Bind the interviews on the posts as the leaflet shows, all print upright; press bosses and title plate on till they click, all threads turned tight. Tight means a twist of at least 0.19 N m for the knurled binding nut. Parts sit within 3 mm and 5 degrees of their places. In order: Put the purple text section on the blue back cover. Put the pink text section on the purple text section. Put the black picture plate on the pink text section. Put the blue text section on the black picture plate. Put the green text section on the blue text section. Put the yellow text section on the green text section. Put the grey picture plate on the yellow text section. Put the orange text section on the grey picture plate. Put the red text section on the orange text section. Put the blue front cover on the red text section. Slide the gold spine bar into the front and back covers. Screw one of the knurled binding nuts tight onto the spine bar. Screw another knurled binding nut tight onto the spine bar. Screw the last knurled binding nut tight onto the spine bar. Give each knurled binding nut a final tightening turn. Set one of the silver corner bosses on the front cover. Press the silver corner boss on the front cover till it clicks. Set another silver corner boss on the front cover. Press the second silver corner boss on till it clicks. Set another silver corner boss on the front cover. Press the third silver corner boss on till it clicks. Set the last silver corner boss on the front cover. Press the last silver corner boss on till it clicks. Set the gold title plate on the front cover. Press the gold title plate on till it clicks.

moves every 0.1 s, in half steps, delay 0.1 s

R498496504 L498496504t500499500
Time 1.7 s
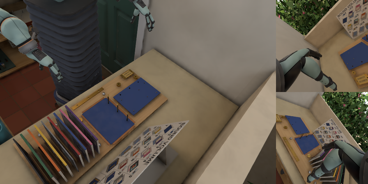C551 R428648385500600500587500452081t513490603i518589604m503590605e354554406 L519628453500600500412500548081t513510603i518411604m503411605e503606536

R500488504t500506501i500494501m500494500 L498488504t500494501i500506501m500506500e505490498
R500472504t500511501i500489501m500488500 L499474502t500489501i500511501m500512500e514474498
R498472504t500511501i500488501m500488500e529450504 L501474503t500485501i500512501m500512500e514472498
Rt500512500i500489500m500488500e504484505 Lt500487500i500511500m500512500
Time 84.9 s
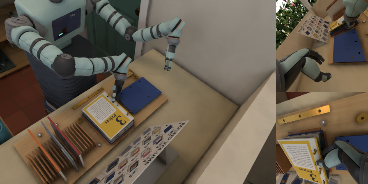C551 R491696388482519404508598518002t511527605i517542603m504542602e442638389 L557672436500600500508500600039t512486604i518435605m504435606e509667490

Rt500499500i500502500m500503500
hold
R497498500
R502496510m499503501
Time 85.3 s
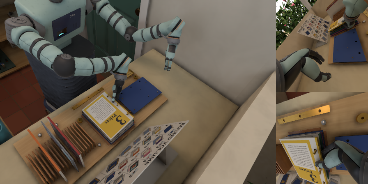C551 R491696388482520404508598518006t511525605i517544603m504543601e442638389 L557672436500600500508500600039t512486604i518435605m504435606e509667490

R509494520
R515480523504500498500i500499500
R515460520509500492500
R505426507520502482500i500498499
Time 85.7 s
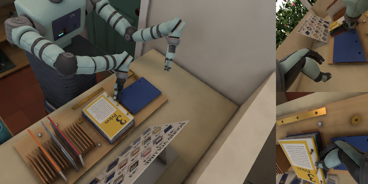C551 R493694392482521404509598520007t511525605i517545603m503545602e444637392 L557673435500600500508500600039t512486604i518435605m504435606e509667490

R493398489533504475500
R472402464541504469500t501501500i500503501m501502502
R451420444548506464500t501502499i501505502m501503502
R435436431549506463500i501505502m500504502
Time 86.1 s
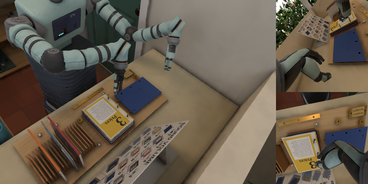C551 R492677390487545412526588541007t511525605i517544603m503546603e433627381 L557672436500600500508500600039t512486604i518435605m504435606e509667490

R426446426549506463500t501502499i501504501m500503501
R423450424550506461500
R421454422550506461500
R417460419548506464500
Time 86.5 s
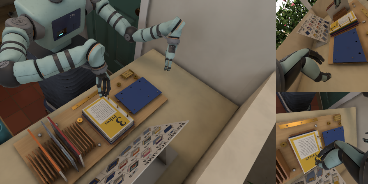C551 R478665375502577436549555567009t513528604i518549605m503550605e400628364 L557672435500600500508500600039t512486604i518435605m504435606e509667490

R412466412546506466500
R409478407541504469500
R407490408534504474500
R407498408529504477500
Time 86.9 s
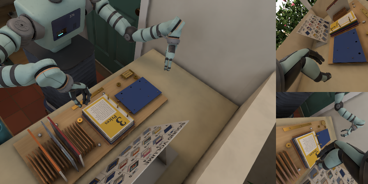C551 R460659356522591465561514578009t513528604i518550605m503550605e368629363 L557672435500600500508500600039t512486604i518435605m504435606e509667491

R410504411527504480500
R425514425521502484500e472530506
R437522438517502486500e490570497
R453534456513502490500e499582494 Le505498504
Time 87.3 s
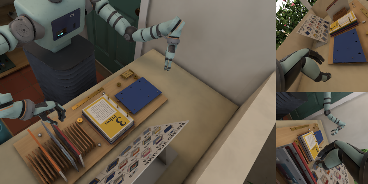C551 R442660338537591484563488577009t513528604i518550605m503550605e354630367 L557672435500600500508500600039t512486604i518435605m504435606e509667491

R475542480507502498500e503564497
R490530497e508540496
R496512505
hold
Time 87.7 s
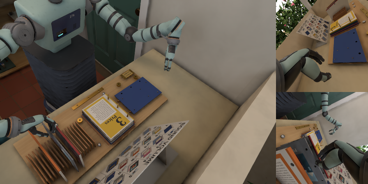C551 R435668331541591489563481575009t513528604i518550605m503550605e353643366 L557673435500600500508500600039t512486604i518435605m504435606e510667491

R499500504500500500500
hold
hold
hold
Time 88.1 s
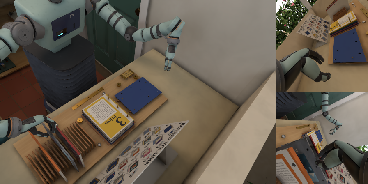C551 R435669331541591489563480575009t513528604i518550605m503550605e353643366 L557672435500600500508500600039t512486604i518435605m504435606e510667491

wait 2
R499496507
hold
R501496506
hold
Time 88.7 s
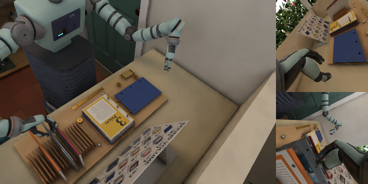C551 R436669332541591489563481575009t513528604i518550605m503550605e353643366 L557672435500600500508500600039t512486604i518435605m504435606e510667491

hold
R499508502e506518499
R499520502e508532499
R499524504e508536499
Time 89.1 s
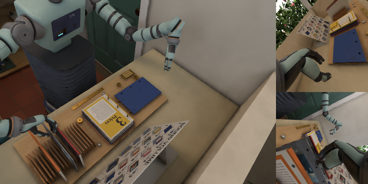C551 R436669332541591489563481575009t513528604i518550605m503550605e353644366 L557672435500600500508500600039t512486604i518435605m504435606e510667491

R499522504e508530499
R499512504
R499500504
hold
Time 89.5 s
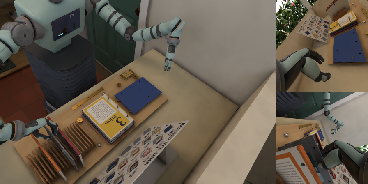C551 R436675332541591489563480575009t513528604i518550605m503550605e354650367 L557672435500600500508500600039t512486604i518435605m504435606e510667491

hold
Rt500501501i500499501m500498501
Rt500503501i500497501m500496501
Rt500504500i500496500m500495500
Rt500506500i500494500m500494500
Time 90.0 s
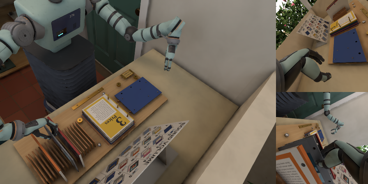C551 R436675332541591489563481575006t513529605i518549606m503548606e354650367 L557672435500600500508500600039t512486604i518435605m504435606e510667491

R499494502497500503500t500506500i500494500m500500499
R499478504490506510500t500501499i500497499m500499499
R501458508483510514500t502518491i499487493m500492495
R499428507487506513500t505534479i498476485m501485492
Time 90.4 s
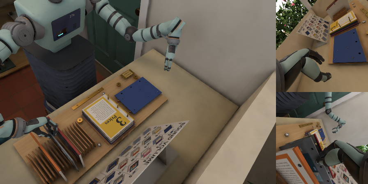C551 R436672332536592483566488574001t513532605i518545606m503546605e353648367 L557672435500600500508500600039t512486604i518435605m504435606e510667491

R499404504495502506500t508543467i497470477m501484490
R499392504499502502500t507541469i496471479m502486492
R499388504i497470479
R504390508496500502500m501485491
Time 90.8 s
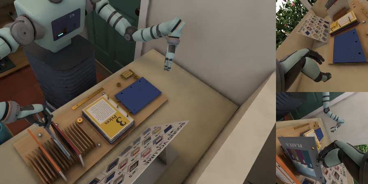C551 R436652332531593479568494573000t513535603i518544605m503543605e355637366 L557672435500600500508500600039t512486604i518435605m504435606e510667491

R512398517492500506500
R532434537482500516500t509538471m502483489
R551474555470500524500
R559498564466500529500t508529476i498481486
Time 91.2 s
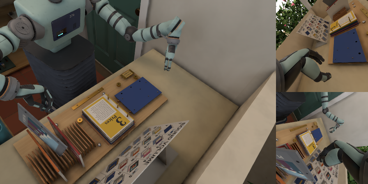C551 R440635337523592469568508573000t512546598i517534600m503542604e363629364 L557672435500600500508500600039t512486604i518435605m504435606e510667491

R560508565465500530500t508528478i498483488
R560514565464498528500t508527478
R560522565464498528500i498482487
R559538564466500529500i498481486
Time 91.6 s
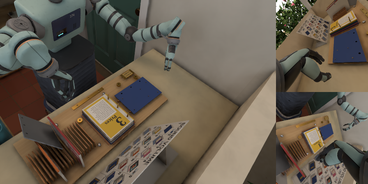C551 R453638350503583445562542566000t512548598i517535601m503542604e375626362 L557672435500600500508500600039t512486604i518435605m504435606e510667491

R559552564466500529500
R559562564466498529500t507522483i498484489m501488492
R559566564466498529500t505516490i499489492m501490495
R559568564466500529500t503510495i500494494m501492496
